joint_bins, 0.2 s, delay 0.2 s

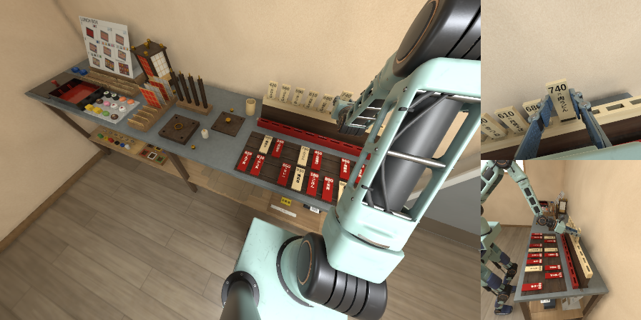R joints -4 37 -10 117 -5 -44 8, 719 -37 247, 94 -3 -34, -3 -100 1, 41. Torso joints 396. Base. Camera -17 161 718, 49 20 -85, 38 -92 0

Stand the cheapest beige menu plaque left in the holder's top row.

128 136 129 127 129 121 128 58 128 128 128 128
